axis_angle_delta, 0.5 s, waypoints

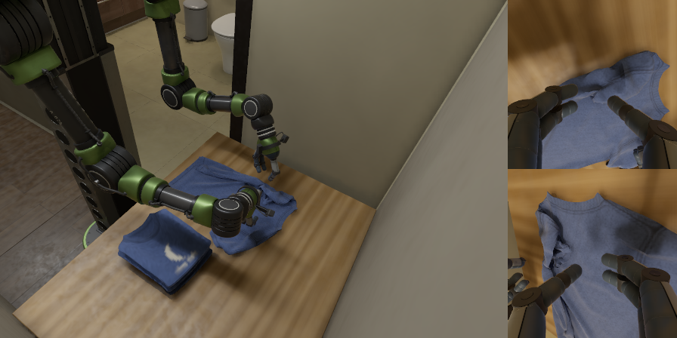R 580 11 73, 3 46 -89, 14 -88 -45, 24, tips 0 -22 146, 12 20 147, -12 19 147. L 533 166 83, 9 -5 -99, 89 -43 11, 36, tips 0 27 145, 12 -26 147, -12 -25 146. Base. Camera 820 -537 903, -29 62 -73, 85 51 9

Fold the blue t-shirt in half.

right position: 1.9 -5.4 1.3; rotation: -0.57 -0.52 0.64 18.9; gripper: 4.1; thumb: 0.0 -0.8 -0.1; index: 0.0 0.9 0.0; middle: 0.0 0.9 0.0
left position: -14.3 -5.1 1.9; rotation: 0.13 -0.06 -0.99 22.1; gripper: 4.0; thumb: 0.0 0.2 0.0; index: 0.0 -0.2 0.0; middle: 0.0 -0.2 0.0
base: 0.0 0.0 0.0
